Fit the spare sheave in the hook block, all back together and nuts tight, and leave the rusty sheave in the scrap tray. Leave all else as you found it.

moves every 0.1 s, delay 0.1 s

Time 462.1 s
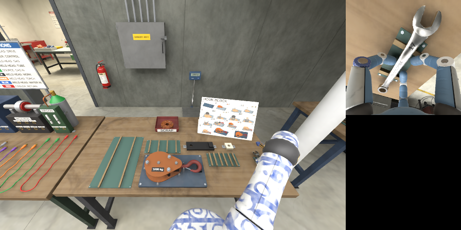C537 R650684368500600500600500500034t500475633i522513633m479512632e593587321

R500479500
R500472500
R500464500
R499460500
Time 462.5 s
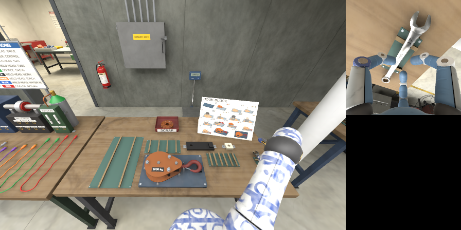C537 R650675368500600500600500500034t500475633i522512633m479512632e591583319

R499459499
R500462499
R501472500
R500482500
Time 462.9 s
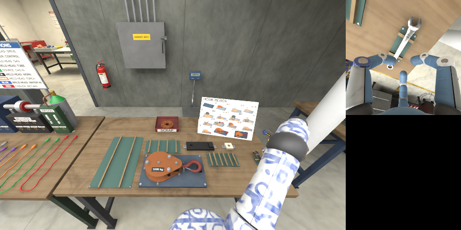C537 R650658368500600500600500500034t500475633i522512633m479512632e589575317

R500491500
hold
hold
hold
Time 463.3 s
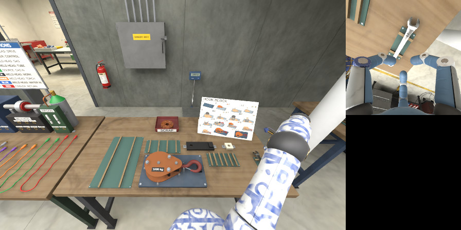C537 R650654368500600500600500500034t500475633i522512633m479512632e589574316

hold
hold
hold
hold
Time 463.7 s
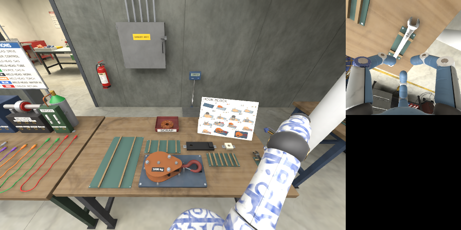C537 R650655368500600500600500500034t500475633i522512633m479512632e589575316

hold
hold
hold
hold
